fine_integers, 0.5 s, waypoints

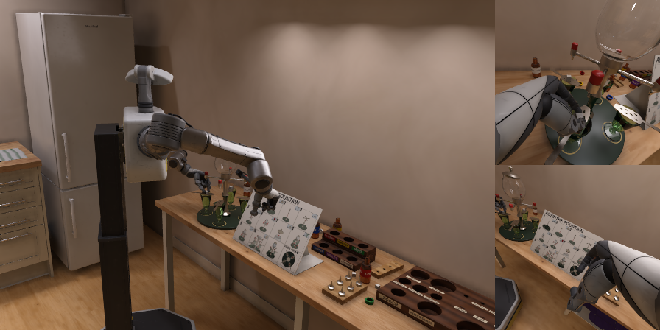R 433 -470 1132, -18 24 -95, 82 57 -1, 20, tips 16 26 122, 17 76 124, 7 47 80, -11 43 71. L 362 276 947, 21 -68 -70, -94 -33 5, 3, tips 16 -36 134, 17 -63 135, 7 -49 68, -11 -47 60. Base. Camera -17 -1879 1782, 26 92 -30, 96 -26 3
43260,-47047,113179,-13306,-25320,-1918,1965,1555,2562,12248,1703,7624,12392,705,4669,8049,-1061,4324,7098,36171,27600,94691,20734,-14343,8270,339,1622,-3621,13379,1711,-6257,13541,704,-4903,6764,-1076,-4709,5999,0,0,0

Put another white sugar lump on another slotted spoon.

43299,-47065,113154,-13300,-25307,-1927,1974,1602,2549,12252,1690,7619,12394,707,4671,7970,-1062,4318,7099,36190,27640,94624,20747,-14337,8260,1153,1489,-2932,13405,1619,-6928,13576,704,-4903,6863,-1076,-4709,6099,4,1,-4
